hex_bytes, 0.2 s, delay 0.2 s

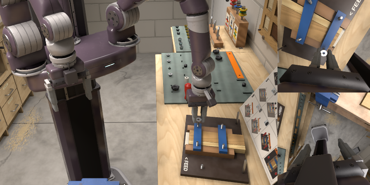R -218 468 699, 0 100 0, -85 0 -53, 94. L 198 686 868, 0 100 1, -100 0 -6, 22. Base. Camera 1630, -2 54 84, 100 4 0

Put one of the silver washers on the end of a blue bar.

8008008008008008000007FA7F8839800800800DFF800800800
